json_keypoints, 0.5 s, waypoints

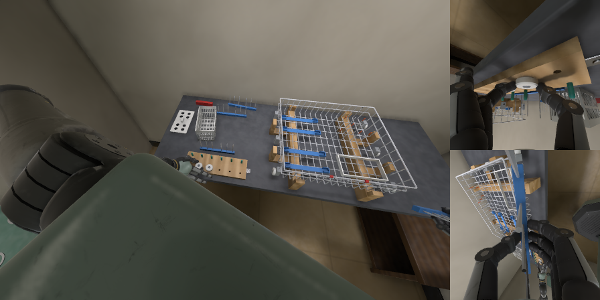R 489 -446 289, 46 46 -76, -78 -20 -60, 9, tips 0 -15 145, 23 12 146, 0 12 147, -23 12 147. L 327 334 33, 62 -25 -74, 39 92 1, 32, tips 0 28 145, 23 -89 140, 0 -21 146, -23 -90 139. Base. Camera 110 36 733, 45 29 -85, 54 -84 0
{"right": {"points": [433.2, -500.6, 380.4, 500.0, -442.7, 298.0, 477.4, -448.6, 280.6], "thumb": [0.0, -15.2, 144.6], "index": [23.0, 11.6, 145.9], "middle": [0.0, 11.6, 146.7], "ring": [-23.0, 11.8, 146.8]}, "left": {"points": [252.5, 364.6, 122.7, 336.9, 358.3, 33.7, 316.9, 310.6, 33.2], "thumb": [0.0, 28.2, 144.9], "index": [23.0, -89.0, 139.8], "middle": [0.0, -21.3, 145.6], "ring": [-23.0, -89.9, 139.4]}, "base": [0.0, 0.0, 0.000]}

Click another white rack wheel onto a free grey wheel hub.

{"right": {"points": [433.5, -500.4, 380.5, 496.8, -443.4, 295.4, 481.2, -447.5, 283.4], "thumb": [0.0, -3.4, 139.8], "index": [23.0, 4.0, 143.1], "middle": [0.0, 4.8, 144.0], "ring": [-23.0, 4.7, 143.7]}, "left": {"points": [251.7, 364.5, 133.7, 332.3, 350.5, 43.9, 317.9, 316.3, 44.0], "thumb": [0.0, 20.0, 142.8], "index": [23.0, -85.6, 142.0], "middle": [0.0, -12.6, 143.8], "ring": [-23.0, -85.5, 141.7]}}
